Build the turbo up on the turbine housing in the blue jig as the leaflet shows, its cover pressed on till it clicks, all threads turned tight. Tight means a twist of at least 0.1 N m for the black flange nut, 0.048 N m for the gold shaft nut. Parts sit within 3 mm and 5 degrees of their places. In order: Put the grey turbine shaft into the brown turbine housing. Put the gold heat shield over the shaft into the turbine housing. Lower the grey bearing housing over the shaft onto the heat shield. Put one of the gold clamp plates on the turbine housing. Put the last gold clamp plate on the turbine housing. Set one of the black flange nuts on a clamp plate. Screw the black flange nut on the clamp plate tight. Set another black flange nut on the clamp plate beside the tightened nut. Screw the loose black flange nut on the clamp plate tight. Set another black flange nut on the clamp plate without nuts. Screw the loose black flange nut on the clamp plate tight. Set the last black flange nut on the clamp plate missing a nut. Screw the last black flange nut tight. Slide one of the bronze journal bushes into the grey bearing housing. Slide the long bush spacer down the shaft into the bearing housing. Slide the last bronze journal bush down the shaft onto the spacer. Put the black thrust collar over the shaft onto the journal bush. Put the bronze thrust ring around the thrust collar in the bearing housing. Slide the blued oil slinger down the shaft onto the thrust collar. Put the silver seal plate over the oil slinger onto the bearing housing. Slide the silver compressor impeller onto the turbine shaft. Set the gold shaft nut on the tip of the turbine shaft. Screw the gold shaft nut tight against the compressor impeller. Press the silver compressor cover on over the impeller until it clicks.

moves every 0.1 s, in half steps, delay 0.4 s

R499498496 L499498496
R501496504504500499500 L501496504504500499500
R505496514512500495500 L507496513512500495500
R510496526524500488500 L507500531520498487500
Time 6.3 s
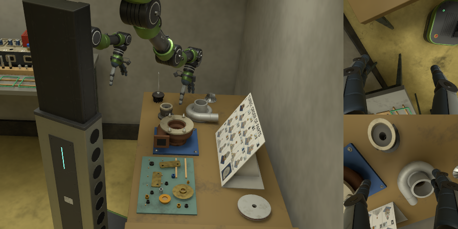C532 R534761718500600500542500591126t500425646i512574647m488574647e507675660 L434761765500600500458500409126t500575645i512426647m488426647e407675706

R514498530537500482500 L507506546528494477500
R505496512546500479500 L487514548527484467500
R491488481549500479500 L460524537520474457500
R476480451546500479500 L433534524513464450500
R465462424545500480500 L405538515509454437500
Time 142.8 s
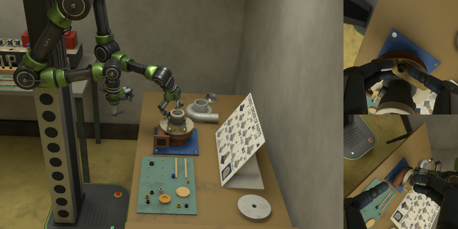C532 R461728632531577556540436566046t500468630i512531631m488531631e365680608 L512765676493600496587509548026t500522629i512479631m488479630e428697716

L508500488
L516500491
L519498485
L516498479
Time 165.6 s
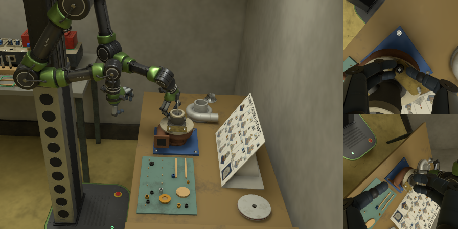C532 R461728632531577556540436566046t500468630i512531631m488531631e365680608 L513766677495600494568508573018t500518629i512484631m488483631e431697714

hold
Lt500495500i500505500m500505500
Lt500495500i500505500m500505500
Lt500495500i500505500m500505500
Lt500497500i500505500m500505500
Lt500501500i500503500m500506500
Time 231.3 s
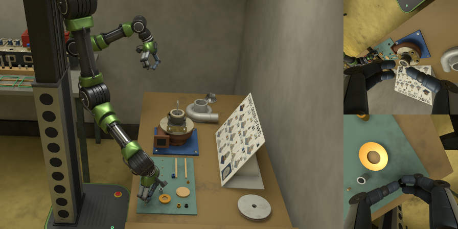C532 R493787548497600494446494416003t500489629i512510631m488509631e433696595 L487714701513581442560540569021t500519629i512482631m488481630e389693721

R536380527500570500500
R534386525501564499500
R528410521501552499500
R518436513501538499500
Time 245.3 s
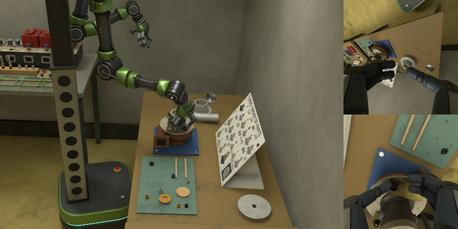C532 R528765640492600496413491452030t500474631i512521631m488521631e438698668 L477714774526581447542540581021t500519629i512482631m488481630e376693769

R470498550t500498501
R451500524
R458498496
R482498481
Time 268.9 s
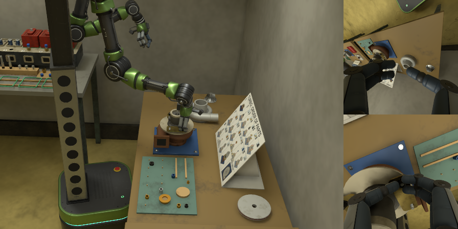C532 R531766644498600492474492404004t500489628i512510630m488510630e448696664 L476714774526581447542540582021t500519629i512482631m488481630e376693770

R499498499500512500500
Ri500492496
hold
hold
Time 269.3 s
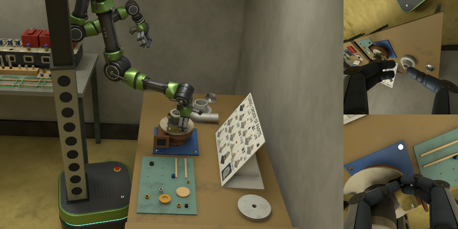C532 R530766644498600492472491404001t500490628i512509629m488508629e448697664 L476714774526581447542540582021t500519629i512482631m488481630e376693769

R497498497500512500500
R497498497500524500500
R497498497500532500500
R499498499501534499500
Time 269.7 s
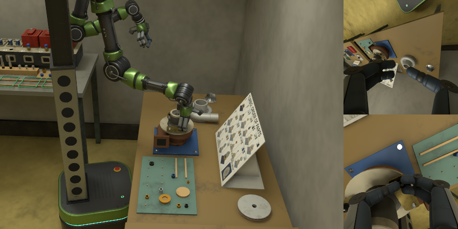C532 R530766644497600492468491406001t500490627i512508629m488508629e447697664 L476714774526581447542540581021t500519629i512482631m488481630e376693769

R497498497501534499500
R497498497501534499500
R497498497500534500500
R499498499499536499500
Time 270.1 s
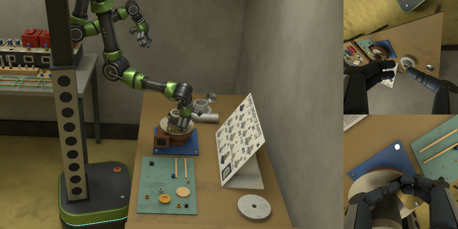C532 R531766644496600492456491410001t500490627i512508629m488508629e446697664 L476714774526581447542540581021t500519629i512482631m488481630e376693769

R497498497499536499500
R497498497501536499500
R497498497501534499500
R497498497500534500500
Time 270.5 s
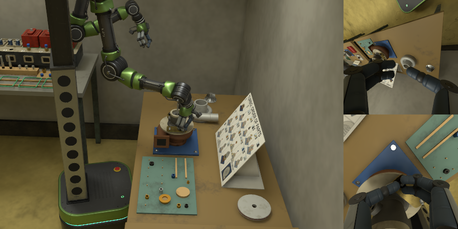C532 R531766644494600493439491421001t500490628i512508629m488508629e444697665 L476714774526581447542540581021t500519629i512482631m488481630e376693769

R497498497500534500500
R497498497500534500500
R497498497501524499500
hold
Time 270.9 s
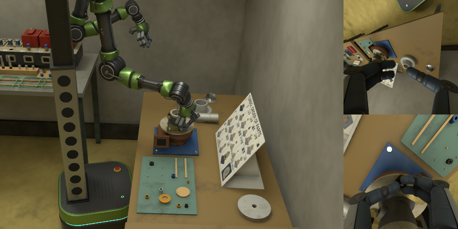C532 R531766644494600494425491435001t500490628i512508629m488508629e441698666 L476714774526581447542540581021t500519629i512482631m488481630e376693769

hold
hold
R496498498500510500500
R496498498500518500500
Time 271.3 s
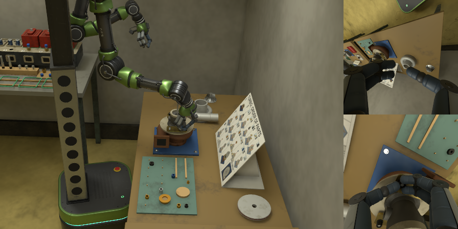C532 R531766644492600495415491449001t500490627i512508629m488508629e440698667 L476714774526581447542540581021t500519629i512482631m488481630e376693769

R496498498500524500500
R496498498500524500500
R496498498500518500500
hold
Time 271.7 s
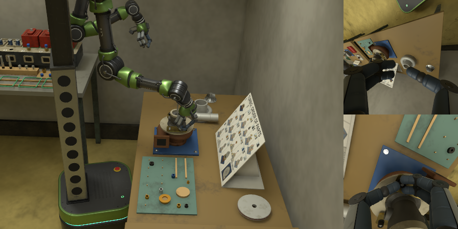C532 R531766644492600496413491451001t500490627i512508629m488508629e439698667 L476714774526581447542540581021t500519629i512482631m488481630e376693769

hold
Rt500505498i500499500m500498500
R492504497t500503500i500501502m500500502
Rt500501501i500502502m500502502
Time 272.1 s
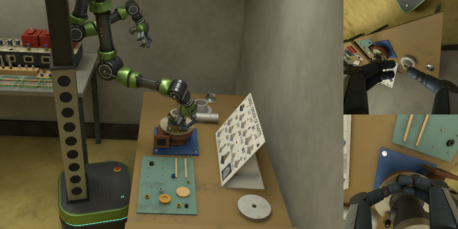C532 R531765644492600496408491462000t500493625i512503626m488505627e439698668 L476714774526581447542540581021t500519629i512482631m488481630e376693769

R492498497t500498502i500505503m500505503
R492492497t500492503i500511503m500511503
R493486498t500488503i500514503m500514503
R496484498t500489503m500512503
R497486500m500508501
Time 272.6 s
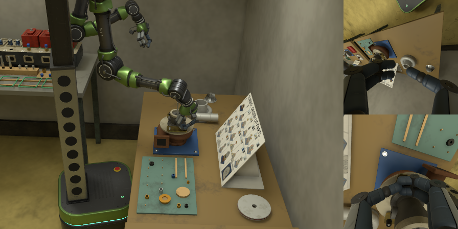C532 R531765644492600496407491463000t500494626i512503627m488503627e439698668 L476714774526580447542540581021t500519629i512482631m488481630e376693769

Rm500503500
Rt500499500m500501500
hold
hold
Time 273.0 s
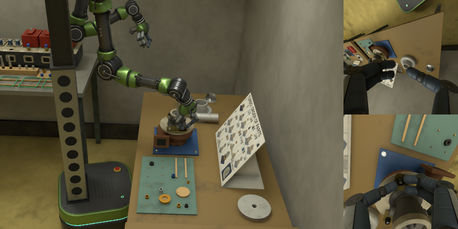C532 R531763643492600497407491463015t500483629i512515630m488515630e438698668 L476714774526581447542540581021t500519629i512482631m488481630e376693770

hold
hold
Rt500502499i500499500m500499500
Rt500505497i500496498m500496498
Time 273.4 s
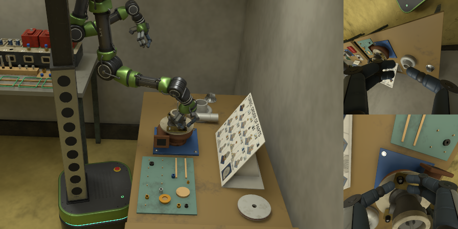C532 R530763644492600497407491463020t500480630i512518631m488518631e438698668 L476714774526581447542540582021t500519629i512482631m488481630e376693769

Rt500503499i500498499m500498499
Rt500500501i500500501m500499500
R500500500500496500500i500502501m500501501
R500502500500488500500
R499504501501476499500
R499508501501462499500
R499510501500452497500
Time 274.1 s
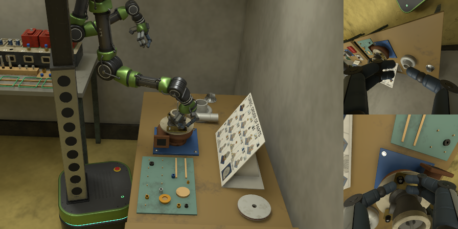C532 R530763644492600497408491463016t500483629i512516630m488516630e438698668 L476714774526581447542540582021t500519629i512482631m488481630e376693770

R499512501499446499500
R499510501500454500500
R499508501500468500500
R497506500500482500500
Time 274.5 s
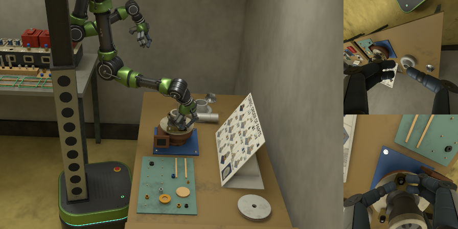C532 R531764644493600496414492449017t500482630i512517631m488517630e439698667 L476714774526581447542540582021t500519629i512482631m488481630e376693770

hold
Rt500499500
hold
hold
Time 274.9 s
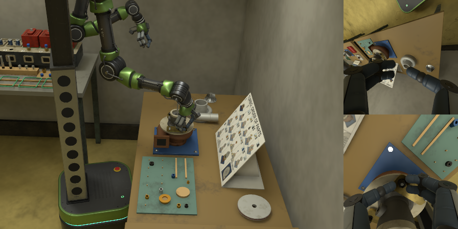C532 R531766644495600494430492429017t500483629i512517631m488517630e442697666 L476714774526581447542540582021t500519629i512482631m488481630e376693770

hold
Rt500504501i500495500m500495500
R497500500500500500500
Rt500504501i500495500m500495500
Rt500505500i500495500m500495500
Rt500505500i500495500m500495500
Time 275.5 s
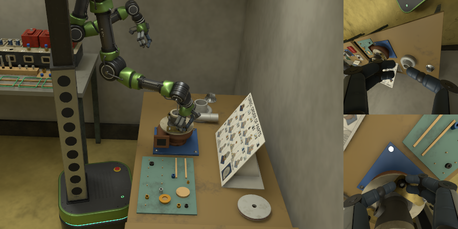C532 R531766644495600494432492427017t500482629i512517631m488517630e442697666 L476714774526581447542540582021t500519629i512482631m488481630e376693769

Rt500502500i500495500m500495500
Rt500499500i500495500m500501500
Rt500501500i500497500m500499500
Rt500503499i500499499m500498499
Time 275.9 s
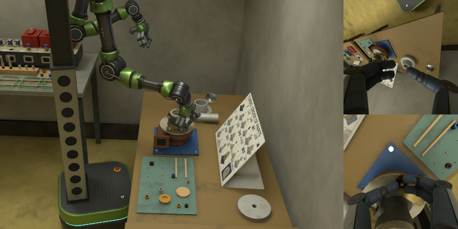C532 R531766644495600494432492427006t500488629i512511631m488511631e442697666 L476714774526581447542540582021t500519629i512482631m488481630e376693770

Rt500505497i500499498m500496498
Rt500507496i500498497m500495497
Rt500506497i500497498
Rt500505498i500498499m500496498
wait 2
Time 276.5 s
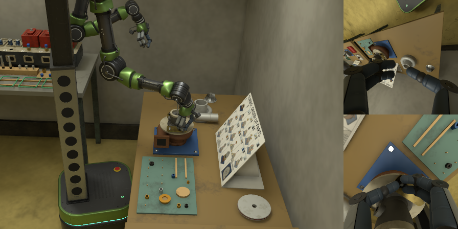C532 R531766644495600494432492427002t500489629i512508630m488509631e442697666 L476714774526581447542540582021t500519629i512482631m488481630e376693770

Rt500508495i500495497m500493496
R499500499500502500500t500512492i500491495m500490494
R499500499500510500500m500489494
R499498499500518500500t500512492
R499498499501526499500
R499498499501528499500t500511494i500493496m500490495
R499498499501530499500t500512492i500492495m500489493
R499498499500528500500
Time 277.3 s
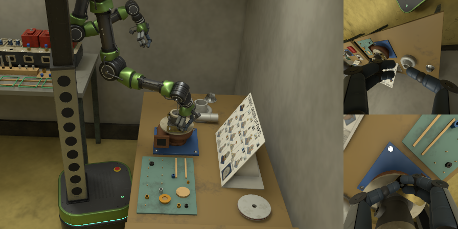C532 R531766644494600494430491430001t500490628i512507630m488509631e442697666 L476714774526581447542540581021t500519629i512482631m488481630e376693770

R499498499500520500500m500488493
Ri500493495
R497498500500504497500
hold
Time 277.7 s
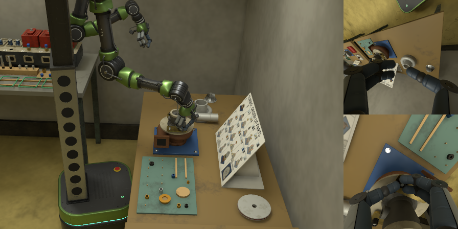C532 R531766644493600495419491442001t500490628i512507630m488510631e441698667 L476714774526581447542540581021t500519629i512482631m488481630e376693770

hold
R499498499501510499500
R499498499500520500500
R499498499500526500500
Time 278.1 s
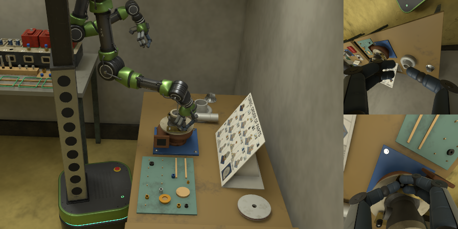C532 R531766644493600495415491447001t500490628i512506630m488510631e440698667 L476714774526581447542540581021t500519629i512482631m488481630e376693770

R499498499500528500500
R499498499500520497500
hold
Rt500511494m500486492
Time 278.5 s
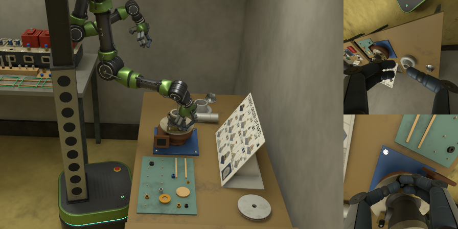C532 R531766644492600496412491453001t500490628i512506630m488510631e439698667 L476714774526581447542540581021t500519629i512482631m488481630e376693770

Ri500497498m500485490
Rt500507497i500500501m500484488
Rt500505498m500487491
R494496497t500502499i500500501m500495497
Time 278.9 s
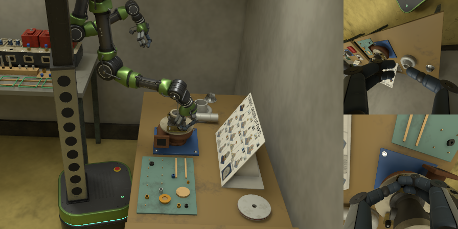C532 R531766644493600497408492463000t500493626i512503627m488511632e438698668 L476714774526581447542540581021t500519629i512482631m488481630e376693770

R494490497t500499500i500501500m500501500
R496484498t500498500i500503500m500503500
R496482498t500497499i500504499m500504500
R496486501t500495500i500508500m500506500
Rt500492502i500512502m500506499
Rt500492503i500511503
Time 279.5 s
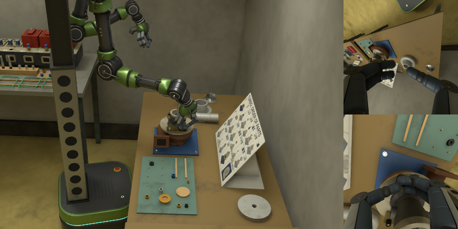C532 R531765644493600496407492463000t500493626i512502627m488511632e438698668 L476714774526581447542540581021t500519629i512482631m488481630e376693770

Rt500494503i500508503m500502499
Rt500496502m500500499
hold
hold
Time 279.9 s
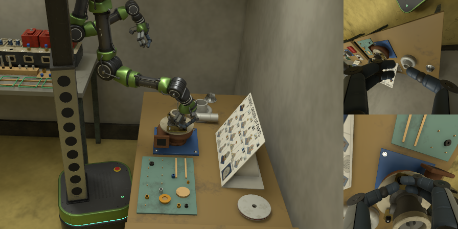C532 R531763644493600497407492463008t500488626i512510627m488517632e437698668 L476714774526581447542540582021t500519629i512482631m488481630e376693769

Rt500501500m500499499
Rt500501500
hold
Rm500499500
R499500499500496500500
R499502499501488501500
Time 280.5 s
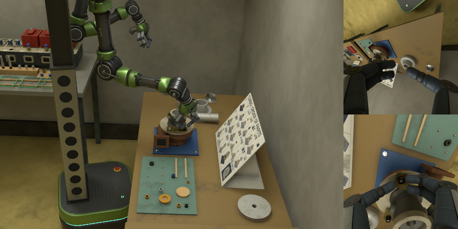C532 R531763644493600497407492463019t500482629i512517630m488518630e437698668 L476714774526581447542540582021t500519629i512482631m488481630e376693769

R497508500501476501500
R499514501501462501500
R497516503500460500500
R499512501500468500500
R497508500500480500500
hold
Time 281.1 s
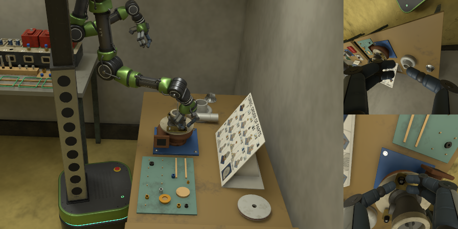C532 R531763643493600497410492457018t500482629i512517630m488517630e439698668 L476714774526581447542540582021t500519629i512482631m488481630e376693770

hold
hold
Rt500504500i500496500m500496500
Rm500495500
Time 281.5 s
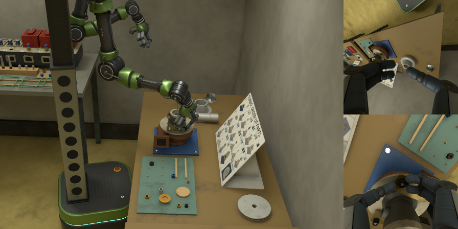C532 R531766644493600495420492440018t500482629i512517630m488517630e441698667 L476714774526581447542540582021t500519629i512482631m488481630e376693770

Rt500504500i500496500
Rt500504500i500496500m500495500
Rt500504500i500496500m500495500
Rt500504500i500496500m500495500
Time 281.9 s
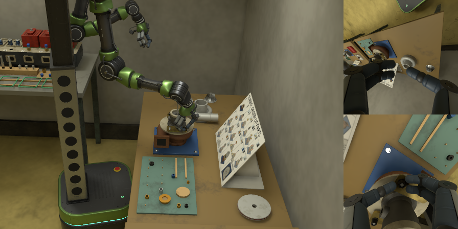C532 R531766644493600495421492439014t500484629i512516630m488515630e441698667 L476714774526581447542540582021t500519629i512482631m488481630e376693770

Rt500499501i500496501m500501500
Ri500496500
Rt500498500i500495500m500501499
Rt500501499i500500499m500498499
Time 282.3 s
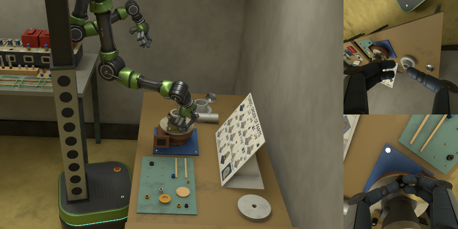C532 R531766644493600495421492439005t500488629i512511630m488510631e441698667 L476714774526581447542540582021t500519629i512482631m488481630e376693770

Rt500503499i500499499m500497499
Rt500505498i500499498m500496498
Ri500498499m500497499
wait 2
Rt500505497i500496498m500495498
Rt500508495i500494497m500493496
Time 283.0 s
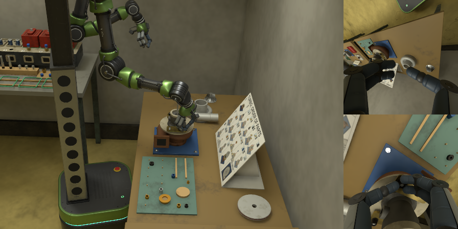C532 R531766644493600495421492439003t500489629i512508630m488510630e441698667 L476714774526581447542540582021t500519629i512482631m488481630e376693770

R497498500500510500500
R497498500500518500500t500508495m500493496
R497498500500526500500t500508495
R497498500500528500500t500509495m500492496
R499498499499530499500
R499498499499528499500t500510494i500495497m500490495
R499498499499520499500t500511493i500494497m500489494
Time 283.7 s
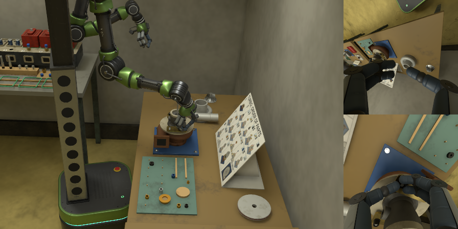C532 R531766644492600496417491444001t500490628i512506629m488510630e441698667 L476714774526581447542540582021t500519629i512482631m488481630e376693770

Rt500512492m500488493
hold
Rt500511493
R497498500501500499500
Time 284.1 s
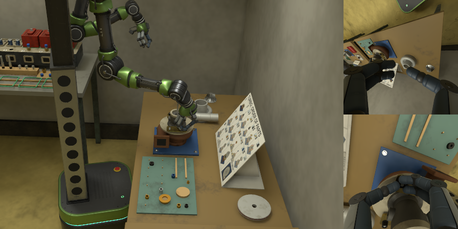C532 R531766644492600496409491459001t500490628i512505629m488510631e439698667 L476714774526581447542540582021t500519629i512482631m488481630e376693769

hold
hold
R496500498500506500500
R496500498500512500500i500495497m500487492
hold
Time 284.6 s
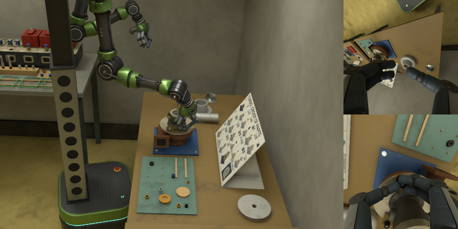C532 R531766644492600497408491461000t500490628i512505629m488511631e439698668 L476714774526581447542540581021t500519629i512482631m488481630e376693770

hold
hold
R497500500i500498499m500486490
hold
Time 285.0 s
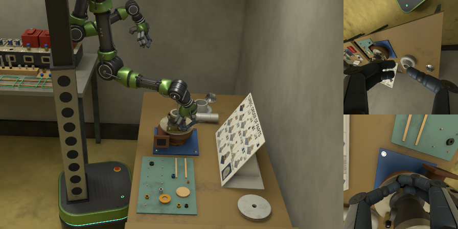C532 R531766644491600497407491464000t500490628i512504629m488511631e439698668 L476714774526581447542540581021t500519629i512482631m488481630e376693770

Rt500508496i500499500m500489492
R496492498t500502499m500496498
R496486498t500499500i500501500m500501500
R496480498t500498500i500502500m500502500
R496480498t500496500i500504500m500504500
R497486500t500492501i500511501m500507500
Ri500512501m500506499
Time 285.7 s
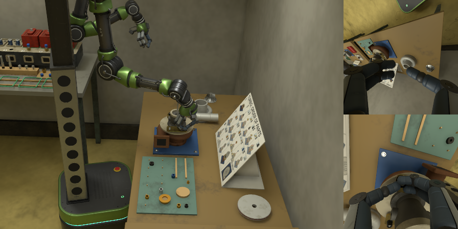C532 R531766644491600497407491466000t500491627i512503628m488511632e439698668 L476714774526581447542540581021t500519629i512482631m488481630e376693769

Rt500495502i500511502
Rt500497501
Rt500498501
hold
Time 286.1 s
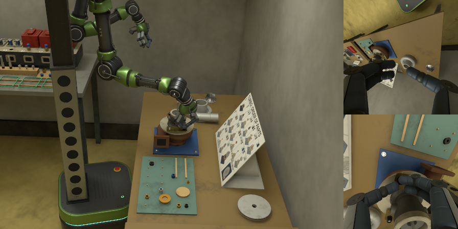C532 R531763643492600497406491466007t500487627i512507628m488514632e438698668 L476714774526581447542540581021t500519629i512482631m488481630e376693770

hold
hold
hold
hold
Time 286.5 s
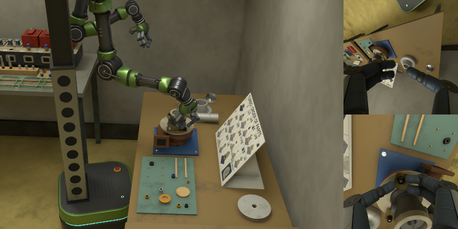C532 R531763644492600497406491466020t500481629i512517630m488518631e438698668 L476714774526581447542540582021t500519629i512482631m488481630e376693769

R499496501
R499486501499494499500
R499470501499488499500
R497442500499480499500
R497420500500476500500
R497416500501482499500
R497432500500488500500
R496458501500496500500
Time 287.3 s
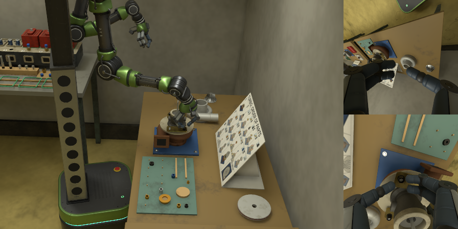C532 R531761644492600497407491463020t500481629i512517630m488518631e438698668 L476714774526581447542540582021t500519629i512482631m488481630e376693770

hold
R499494501
hold
hold
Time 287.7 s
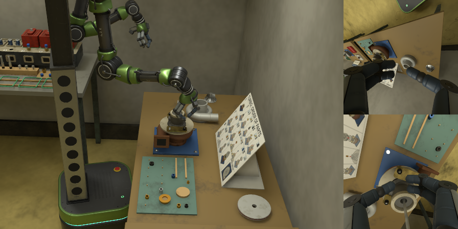C532 R531748644493600496412492453020t500481629i512517630m488518631e438698668 L476714774526581447542540582021t500519629i512482631m488481630e376693770

hold
hold
B501493496
B504482488
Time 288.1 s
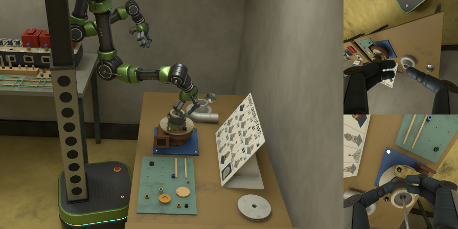C532 R531746644493600496412492452020t500481629i512517630m488518631e439698668 L476714774526581447542540582021t500519629i512482631m488481630e376693770

B507469480
B509458473
B510448467
B511442463
B512440462
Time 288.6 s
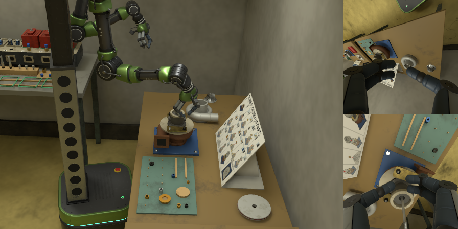C532 R530745640493600495412492454020t500481629i512517630m488518631e439698664 L478715772526580446543541581021t500519629i512482631m488481630e378693767

B512441462
B511446464
B509453468
B507462475
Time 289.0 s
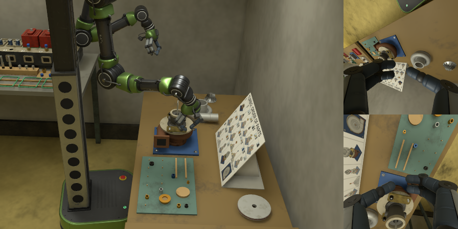C532 R532746609493600496408492462020t500481629i512517630m488518631e443698642 L492714744520581444550540577021t500519629i512482631m488481630e391693750

B506472482
B503485491
hold
hold
